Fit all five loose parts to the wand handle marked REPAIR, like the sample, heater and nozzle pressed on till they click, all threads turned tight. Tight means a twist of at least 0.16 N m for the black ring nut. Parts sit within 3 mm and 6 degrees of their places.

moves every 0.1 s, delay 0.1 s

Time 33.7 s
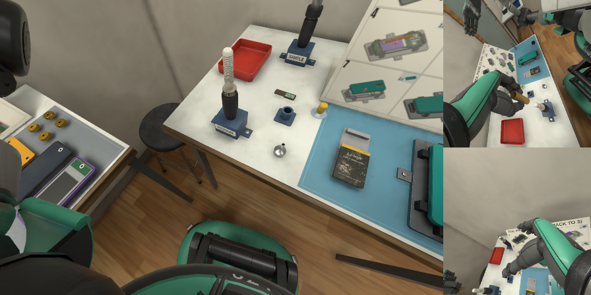C561 R596474295424548544555510583096t515488623i521606624m504606625r487607622l472604602e626526218 L501505306500600500403500526011t515467624i524440625m506442625r490457556l478458551e421517304 E515545

E405455
E392449
E401454
E430468
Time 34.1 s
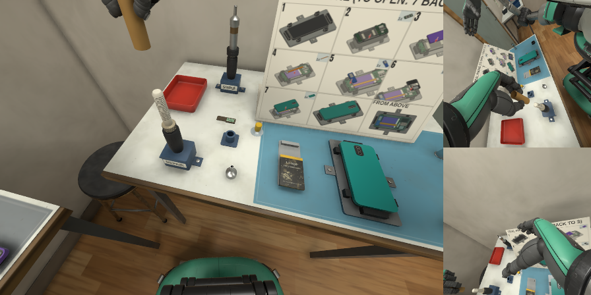C552 R567476320414548516524510597096t515488623i521606624m504606625r487607622l472604602e622528258 L475508299500600500400500492011t516467624i524439625m506442626r490457556l478458551e400519270 E495535

hold
hold
hold
hold
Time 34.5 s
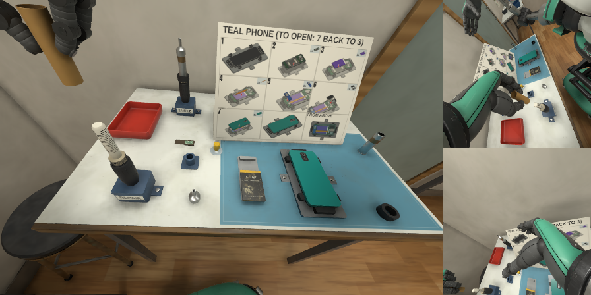C547 R550478329412548501507510599096t515488623i521606624m504606625r487607622l472604602e614530277 L462510292500600500403500474011t516467624i524439625m506442626r490457556l478458551e394521250 E484530

hold
hold
L499511499500497500500
L499522499500494500500
L499528499500493500500
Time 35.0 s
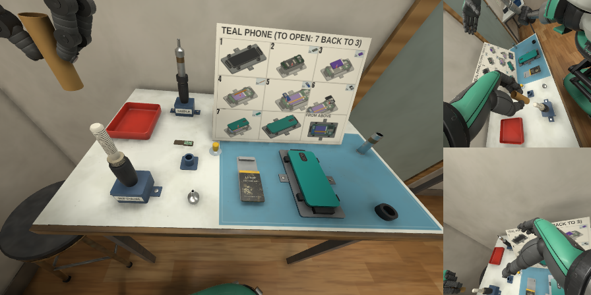C547 R550478329412548501507510599096t515488623i521606624m504606625r487607622l472604602e614530277 L462513291500600500404500472011t516467624i524439625m506442626r490457556l478458551e393522249 E484530

L499524500501495500500
L499515500
L500505499500499500500
hold
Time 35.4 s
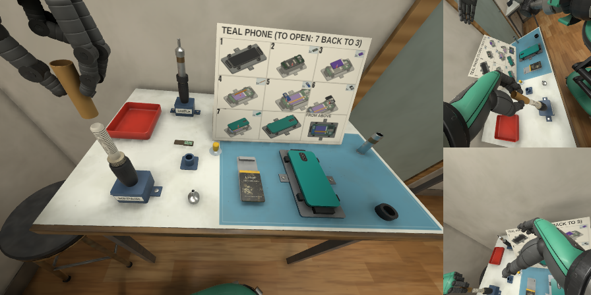C547 R550478329412548501507510599096t515488623i521606624m504606625r487607622l472604602e614530277 L462521292500600500406500466011t516467624i524439625m506442626r490457556l478458551e389528245 E484530

hold
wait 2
Lt500489496i499506498
hold
L500500500
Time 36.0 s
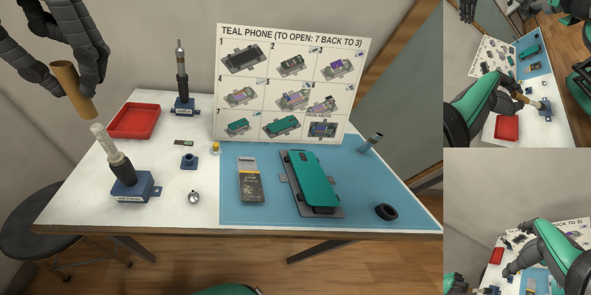C547 R550478329412548501507510599096t515488623i521606624m504606625r487607622l472604602e614530277 L462521291500600500406500466011t515467624i524439625m506442626r490457556l478458551e389528245 E484530

hold
hold
L499503499501500498500
L498507499502500497500
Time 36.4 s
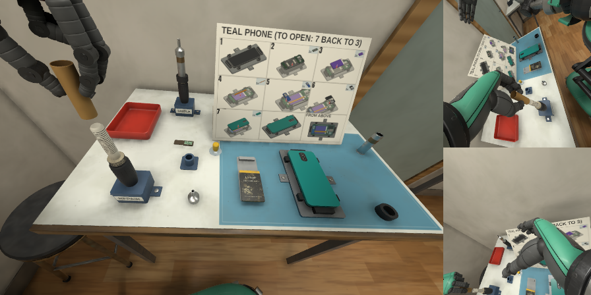C547 R550478329412548501507510599096t515488623i521606624m504606625r487607622l472604602e614530277 L462521291500600500406500466011t515467624i524440625m506442626r490457556l478458551e389528245 E484530

L498509499502500496500
L499508499501500497500
L499508499
L500507499
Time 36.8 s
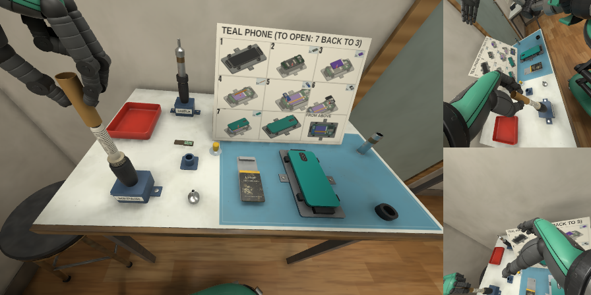C547 R550478329412548501507510599096t515488623i521606624m504606625r487607622l472604602e614530277 L461525291505600502406506466011t515467624i524440625m506442626r490457556l478458551e387531242 E484530

L500505500
hold
L500500500
hold
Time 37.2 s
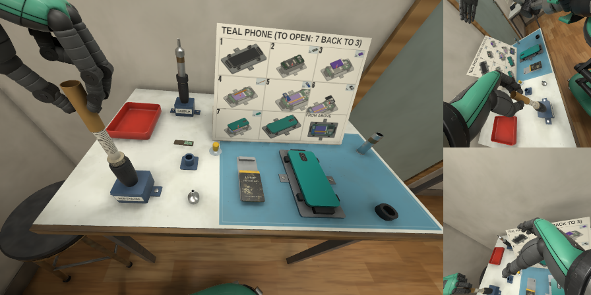C547 R550478329412548501507510599096t515488623i521606624m504606625r487607622l472604602e614530277 L461526291505600502406506466011t515467624i524440625m506442626r490457556l478458551e387532241 E484530

hold
hold
Lt502489497i498505498
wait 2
L500505499
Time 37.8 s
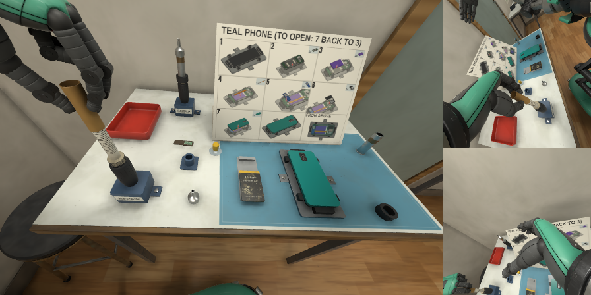C547 R550478329412548501507510599096t515488623i521606624m504606625r487607622l472604602e614530277 L461526291505600502406506466011t515467624i524439625m506442625r490457556l478458551e387532241 E484530

L500511499
L500517499
L500519500
L500521500
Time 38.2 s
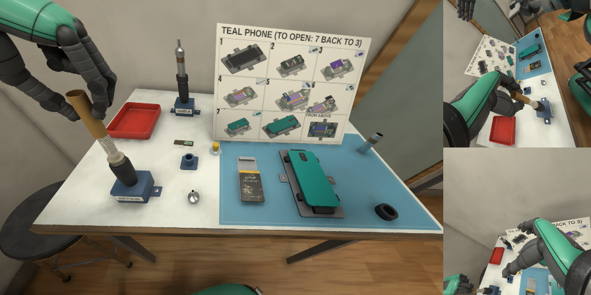C547 R550478329412548501507510599096t515488623i521606624m504606625r487607622l472604602e614530277 L461530291505600502406506466011t516467624i523439625m506442625r490457556l478458551e386534239 E484530

L500522500e495507489
L500519499
L499515499
L500511500
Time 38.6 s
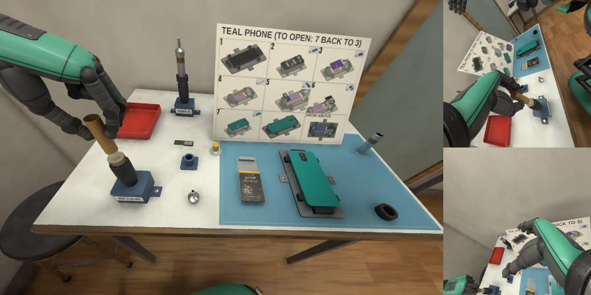C547 R550478329412548501507510599096t515488623i521606624m504606625r487607622l472604602e614530277 L461539291505600502406506466011t516467624i523439625m506442625r490457556l478458551e384537236 E484530

L500508500
hold
hold
hold
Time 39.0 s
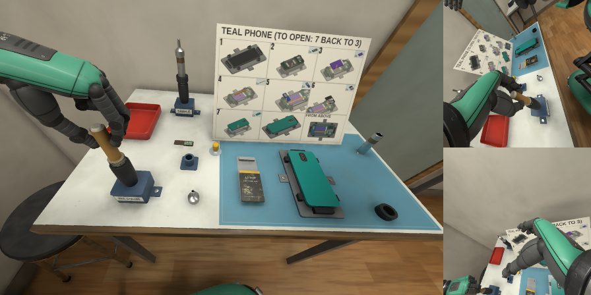C547 R550478329412548501507510599096t515488623i521606624m504606625r487607622l472604602e614530277 L461542291505600502406506466011t516467624i523439625m506442625r490457556l478458551e384539234 E484530

L500500500
hold
Lt500489497
hold
hold
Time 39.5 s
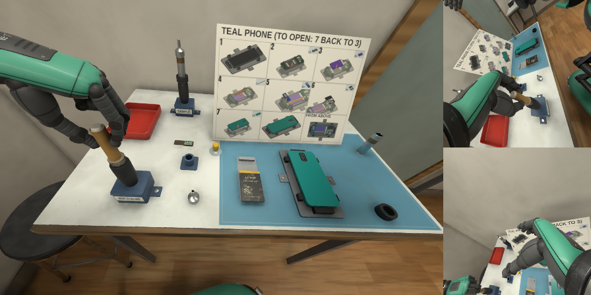C547 R550478329412548501507510599096t515488623i521606624m504606625r487607622l472604602e614531277 L461542291505600502406506466011t515467624i523439625m506442625r490457556l478458551e384539234 E484530

hold
Ri501500500r500492501l500499501
Ri502500500m501500500r500462496l502480507
Rm502500500r502437471l505448498
Ri502500500m502500500r502446450l507437471
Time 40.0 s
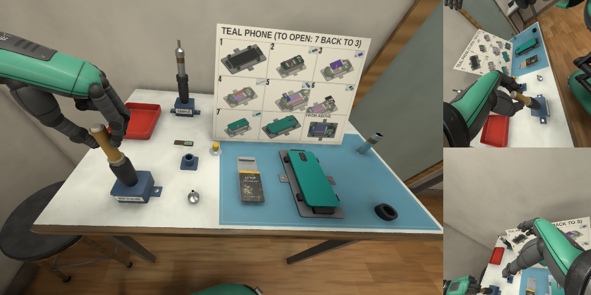C547 R550478329412548501507510599096t515488623i522605624m504606625r487593623l472599605e614530277 L461542291505600502406506466011t515467624i523439625m506442625r490457556l478458551e384539234 E484530

Rr502473451l505458452
Rr501495473l502487461
Rl500500485
Rr500501497l501500498
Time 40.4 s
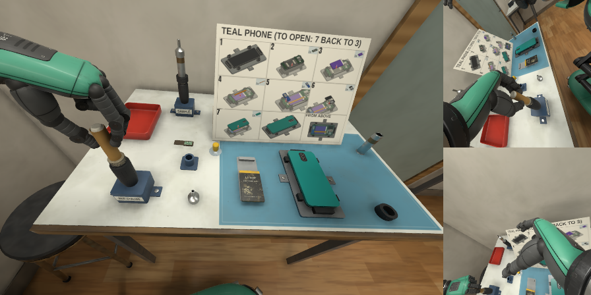C547 R550478329412548501507510599096t515488623i524605624m506606625r490540569l478538565e614530277 L461542291505600502406506466011t515467624i523439625m506442625r490457556l478458551e384539234 E484530

R504500500501500498500t500505501i500491501m500494500l501500497 Lt500494498i500503499m500502499
R512499500504499496500t500511501i500486501m500489500 L500499500t500499500i500501500m500501500
R523498500507499492500t500511501i500486500m500488500 L500498500t500501500i500499500m500499500
R532498500510498488500t500512500i500489500m500488500 Lt500502500i500498500m500498500
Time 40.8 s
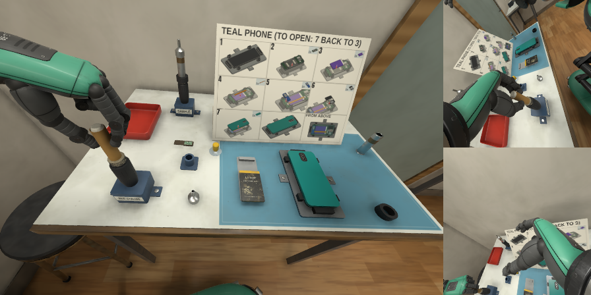C547 R552478329414550501506508599091t515493624i524597626m506601625r490541566l479539560e614530277 L461542291505600502406506466012t515468624i524439625m506442626r490457556l478458551e384539234 E484530

R537499500512498486500t500512500i500488500m500488500 L500498500t500502500i500498500m500498500
R539500500512497484500t500513500i500487500m500488500 L500498499t500503500i500497500m500497500
R539503500512497483500t500513500i500488500m500488500 L500493499t500508500i500492500m500489500r500502504l500501503
R538507500511496483500t500511500i500495500m500488500 L500484500t500507500i500493500r500501503
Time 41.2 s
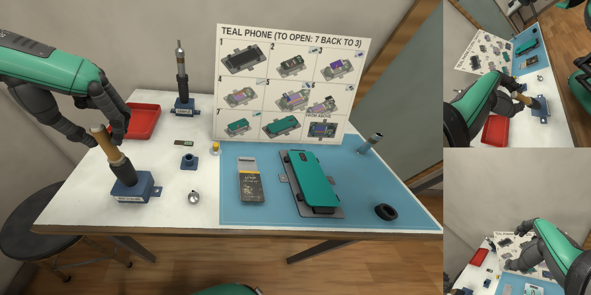C547 R566479330424565508503492600060t515508624i524581625m506585625r490541566l479539560e617529273 L461541291505600502406506466017t515470624i524436625m506439626r490457556l478458551e384539234 E484530

R536512500510496482500t500510500i500495500m500493500 L498472500503500500500i500496500m500493499r500502507l501502506
R535516500510496482500t500502500m500495500 L495459498507499500500i500499500r500500504l500501503
R531520500510496482500t500503500m500497500 L484460495512497501500r500500504
R527523499509495482500i500498500 L470473492516497503500r500500502l500500502
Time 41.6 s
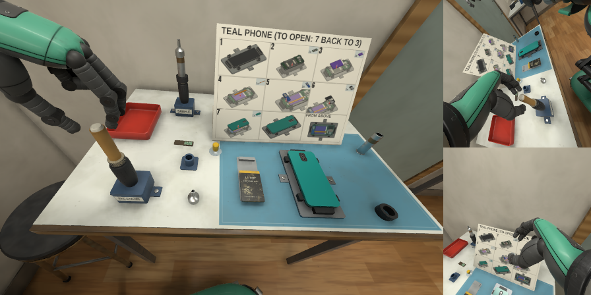C547 R581483330441580515494477597039t515520624i524573625m506574625r490541566l479539560e621528266 L460531291505600506406507466032t515477624i524430625m506430625r490459562l479460556e385535236 E484530

R523526499509495481500t501513498i499494499m500494498r500500498l500501498 L459489491518496505500r500500502
R519530500508495481500t500501500i500499500m500499500r500499500l500501500 L455498492518496507500e482498444
R518533501507495481500i500501500m500501500l500500501e494529505 L452505492514496508500r500501502l501500502
R517534500506495481500r500500501e498525497 L449510492508496508500
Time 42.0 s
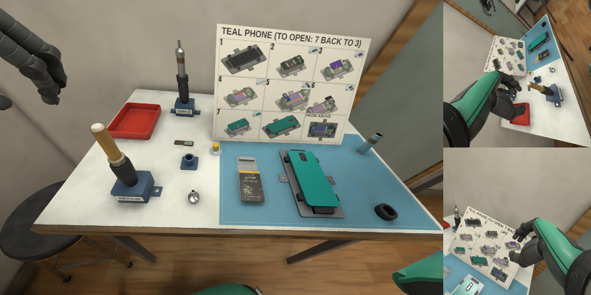C547 R592494330462590523480468593027t516527624i523568625m506569624r490540565l479539558e620537267 L446524289499595530408511463032t515477624i524430625m506429625r490459564l478461558e379533221 E484530

R516534499506495481500i500502500e500524491 L446517492503495507500
R515534499506494480500e499524491 L446523493502495506500
R515534500505494480500e498524490 L449527493501495506500
R515534500504494480500e498524489 L453528493501495506500
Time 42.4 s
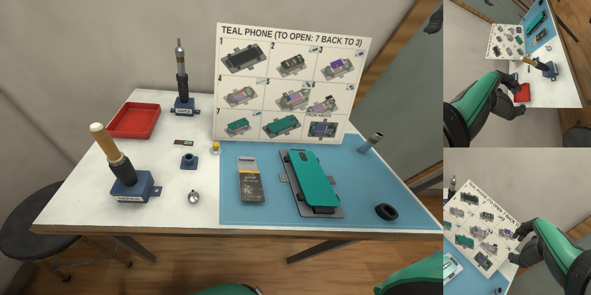C547 R600508330484594529465467588035t515522624i524572625m506572625r490540566l479539560e619547265 L424530287488592537409505458032t515477624i524430625m506429625r490460566l479461559e377528196 E484530

R515535500502495481500e499520486 L461524494501496505500
R516536500500494481500e501517483 L470520495501497503500
R517537501495493484500e502511484 L481512497
R520540502489491491500e505503484 L491505499
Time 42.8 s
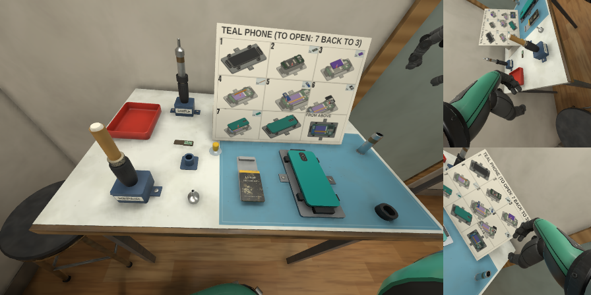C547 R607522331508594533450475583036t515522624i524572625m506572625r490540566l479539560e619556259 L408540285481591538412501453033t515477624i524430625m506429625r490460566l479461559e381520179 E484530

R522541503485490498500e506498487
R523542503484489503500e508493487
R519542503484489506500e506493491
R514541503485490507500
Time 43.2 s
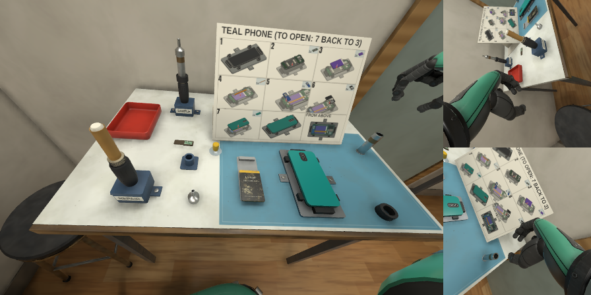C547 R616539331510598517438493578036t515522624i524572625m506572625r490540566l479539560e621557254 L406542284480591538412501453033t515477624i524430625m506429625r490460566l479461559e381519178 E484530

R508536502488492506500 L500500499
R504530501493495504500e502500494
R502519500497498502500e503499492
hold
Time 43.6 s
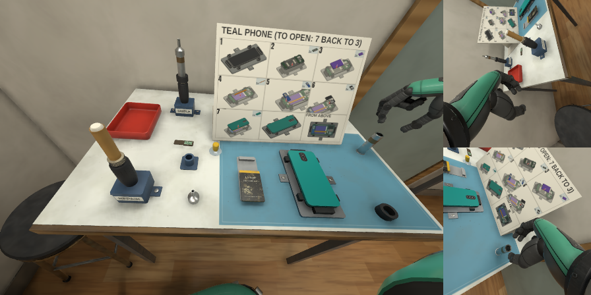C547 R619554331501600501429500571036t515522624i524572625m506572625r490540566l479539560e622555252 L406542284480591538412500453033t515477624i524430625m506429625r490460566l479461559e382519177 E484530

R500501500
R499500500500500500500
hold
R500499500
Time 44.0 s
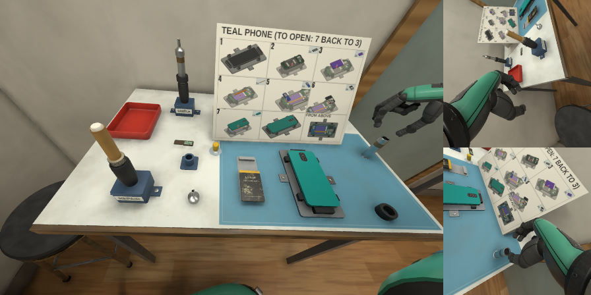C547 R620556331500600500429500571036t515522624i524572625m506572625r490540566l479539560e622555251 L406542284480591538412501453033t515477624i524430625m506429625r490460566l479461559e382519178 E484530

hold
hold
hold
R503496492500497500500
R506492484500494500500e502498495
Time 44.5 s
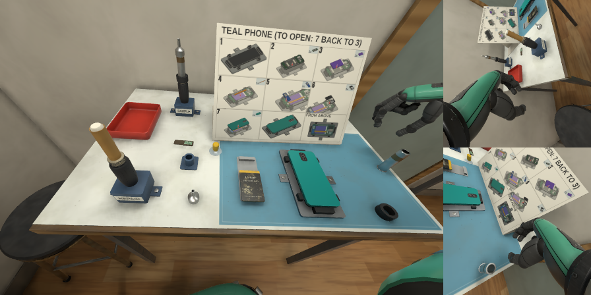C547 R620556331500600500429500571036t515522624i524572625m506572625r490540566l479539560e622555251 L406542284480591538412501453033t515477624i524430625m506429625r490460566l479461559e382519178 E484530

R510487475500490500500e505493490
R512486470500487500500e507490487
R512493469500486500500e506493487
R510503473500487500500e503499487
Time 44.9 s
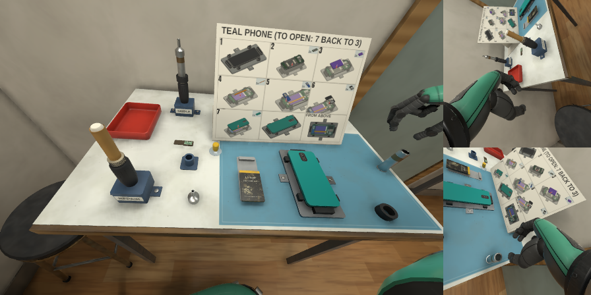C547 R623552323500600500421500561036t515522624i524572625m506572625r490540566l479539560e624553247 L406542284480591538412501453033t515477624i524430625m506429625r490460566l479461559e382519178 E484530

R507511484499491500500e502500487
R503514494499495500500e502499489
R501511499499498500500e502498493
hold
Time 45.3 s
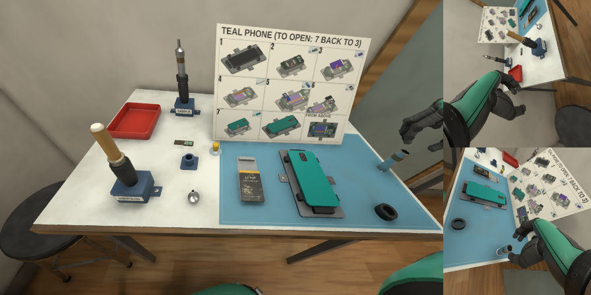C547 R626555316500600500414500550036t515522624i524572625m506572625r490540566l479539560e625553242 L406542284480591538412501453033t515477624i524430625m506429625r490460566l479461559e381519178 E484530

hold
hold
hold
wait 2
R500507501e501499495
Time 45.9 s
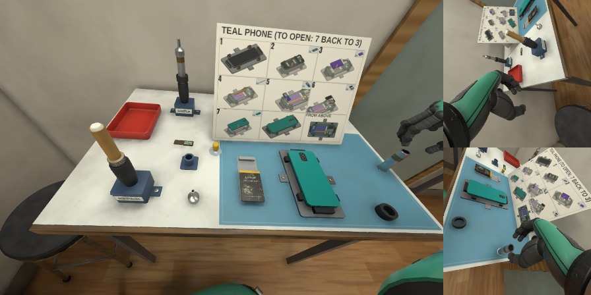C547 R626556316500600500413500550036t515522624i524572625m506572625r490540566l479539560e625553241 L406542284480591538412501453033t515477624i524430625m506429625r490460566l479461559e382519178 E484530

R501515502e501500491
R501523502e500504490
R501525501e498508491
R500527500
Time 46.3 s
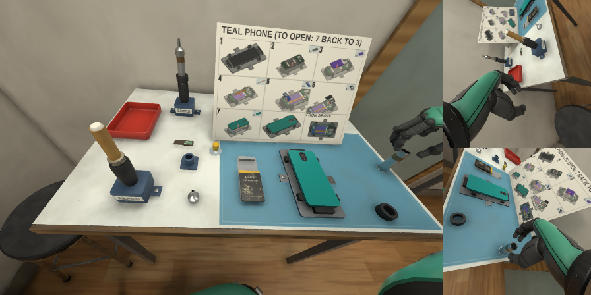C547 R626563316500600500413500550036t515522624i524572625m506572625r490540566l479539560e626553239 L406542284480591538412500453033t515477624i524430625m506429625r490460566l479461559e382519178 E484530

R500526500
R500524500
R500519500
R500511500
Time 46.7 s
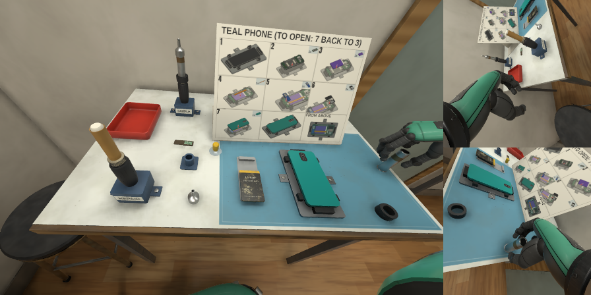C547 R626573316500600500413500550036t515522624i524572625m506572625r490540566l479539560e624557236 L406542284480591538412501453033t515477624i524430625m506429625r490460566l479461559e382519178 E484530

R500504500
hold
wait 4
Rt500506500i500496500m500496500
hold
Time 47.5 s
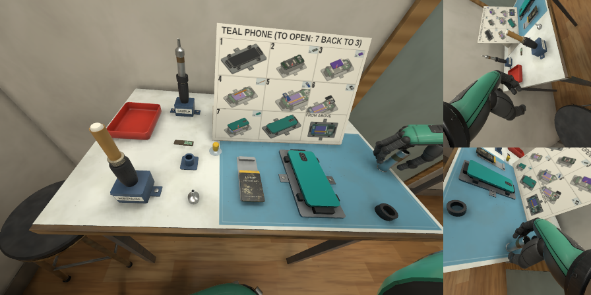C547 R626575316500600500413500550035t515522624i524572625m506572625r490540566l479539560e624558235 L406542284480591538412501453033t515477624i524430625m506429625r490460566l479461559e382519178 E484530

Ri500496500m500496500
Rt500504500i500496500m500496500
Rt500504500i500496500m500496500
Rt500504500i500496500m500496500
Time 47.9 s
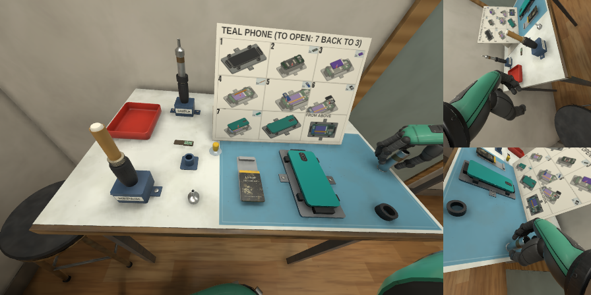C547 R626575316500600500413500550023t515528624i524566625m506566625r490540566l479539560e624558235 L406542284480591538412501453033t515477624i524430625m506429625r490460566l479461559e382519178 E484530

Rt500504500i500496500m500496500
Rt500504500i500496500m500496500
Rt500499500i500495500m501500500
Rt500504498i500499499m500499499l500500499
Rt501509497i499498498m500497498r500500498l500500498
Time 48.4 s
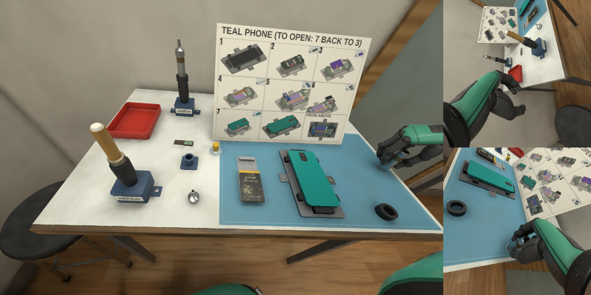C547 R626575316500600500413500550017t515531625i524562626m506563626r490540566l479539560e624558235 L406542284480591538412501453033t515477624i524430625m506429625r490460566l479461559e382519178 E484530

Rt501512497i499498499m500496499r500500497l501500497
R499495499t501508498m500497499
R497485499501499500500r500500497l501501497
R493473499503497499500i499495498m500496498r500500497
